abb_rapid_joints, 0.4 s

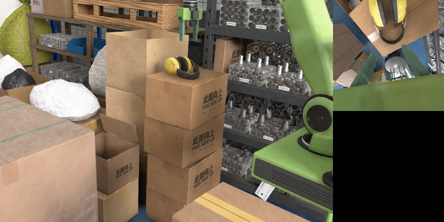R joints 10 26 100 0 54 -3, 792 -131 1024, -1 0 -100, -12 -99 0, 67. Torso joints 523. Base. Camera -302 1066 1258, 67 -66 -34, -69 -72 4
MoveAbsJ [10.1,26.3,100.0,-0.1,54.3,-3.2], vmax, fine, tool0;
g_MoveTo 66.6;
Set_torso [523.0];
Set_base [0.0,0.0,0.0];

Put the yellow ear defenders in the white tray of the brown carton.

MoveAbsJ [9.0,32.9,92.7,0.0,54.3,0.0], vmax, fine, tool0;
g_MoveTo 63.9;
